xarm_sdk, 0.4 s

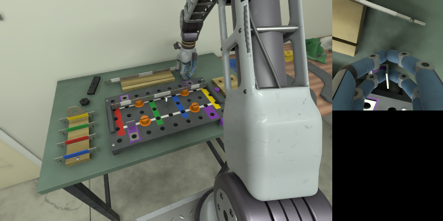R 894 -157 1, 0 0 -100, 33 -95 0, 0, tips 18 -7 146, 18 6 146, -18 7 146, -18 -8 147. Camera 300 163 461, 64 -23 -73, -34 -94 0
arm.set_servo_cartesian([894.4, -156.8, 0.6, 180.0, 0.1, 19.1])
arm.set_gripper_position(0)
arm.move_thumb(18.5, -6.5, 146.0)
arm.move_index(18.4, 5.6, 145.7)
arm.move_middle(-18.4, 7.3, 146.4)
arm.move_ring(-18.4, -7.6, 146.6)

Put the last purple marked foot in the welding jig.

arm.set_servo_cartesian([906.2, -158.2, 0.2, 179.9, 0.1, 19.1])
arm.move_thumb(18.5, -4.7, 145.0)
arm.move_index(18.4, 2.5, 144.7)
arm.move_middle(-18.4, 3.5, 144.5)
arm.move_ring(-18.4, -3.2, 144.6)
